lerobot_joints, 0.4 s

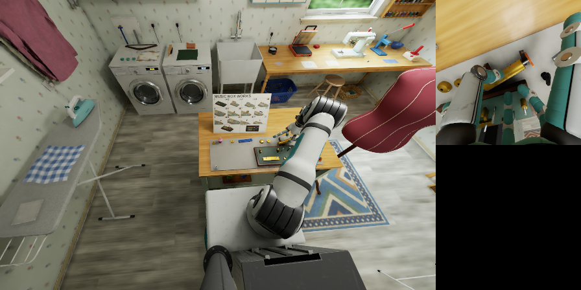R joints 38 67 69 0 45 128, 570 -392 74, 0 0 -100, -97 -25 0, 38, tips 0 -27 147, 113 -37 129, 16 22 147, -16 22 147, -113 -37 129. Torso joints 890. Base. Camera 3 193 941, 53 -5 -84, -9 -100 1
{"j1.pos": 37.9, "j2.pos": 66.7, "j3.pos": 68.6, "j4.pos": 0.2, "j5.pos": 45.1, "j6.pos": 127.6, "grip.pos": 24, "thumb_x.pos": 0.0, "thumb_y.pos": -27.2, "thumb_z.pos": 146.8, "index_x.pos": 112.7, "index_y.pos": -36.7, "index_z.pos": 129.0, "middle_x.pos": 15.8, "middle_y.pos": 21.8, "middle_z.pos": 146.7, "ring_x.pos": -16.0, "ring_y.pos": 21.6, "ring_z.pos": 146.7, "little_x.pos": -112.7, "little_y.pos": -36.8, "little_z.pos": 129.0, "t1.pos": 889.5, "forward.pos": 0.0, "left.pos": 0.0, "turn_left.pos": 0.0}

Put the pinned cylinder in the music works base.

{"j1.pos": 37.8, "j2.pos": 71.1, "j3.pos": 65.6, "j4.pos": 0.2, "j5.pos": 43.6, "j6.pos": 127.3, "grip.pos": 21, "thumb_x.pos": 0.0, "thumb_y.pos": -23.7, "thumb_z.pos": 146.8, "index_x.pos": 112.7, "index_y.pos": -37.1, "index_z.pos": 129.0, "middle_x.pos": 13.8, "middle_y.pos": 18.8, "middle_z.pos": 146.7, "ring_x.pos": -14.0, "ring_y.pos": 19.1, "ring_z.pos": 146.7, "little_x.pos": -113.2, "little_y.pos": -36.7, "little_z.pos": 128.6, "t1.pos": 889.5, "forward.pos": 0.0, "left.pos": 0.2, "turn_left.pos": 0.0}
